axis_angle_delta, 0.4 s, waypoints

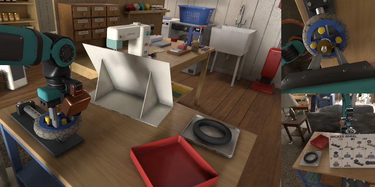R 395 216 111, 0 0 -100, 92 39 0, 44. Camera 337 -352 488, 45 77 -45, 88 -47 7

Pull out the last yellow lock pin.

position: 0.0 0.0 -0.1; rotation: -0.13 -0.23 -0.97 0.1; gripper: 0.4
